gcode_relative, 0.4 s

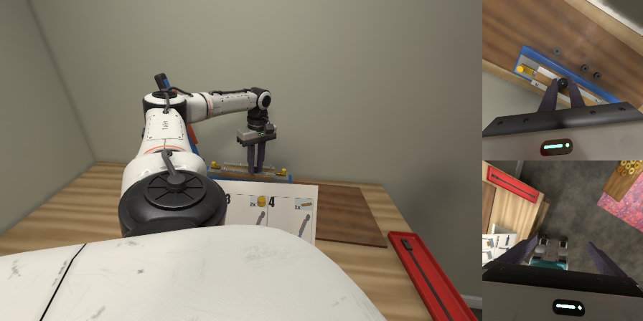R 435 -72 460, 0 0 -100, 0 -100 0, 128. L 256 719 122, 0 0 -100, -95 -31 0, 25. Base. Head 80 32. Camera 86 88 567, 15 83 -53, 98 -18 0

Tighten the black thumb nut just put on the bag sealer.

T2 G91 G1 X0.1 Y0.2 Z-0.2 A-0.2 B0.0 C-50.1 S13.2
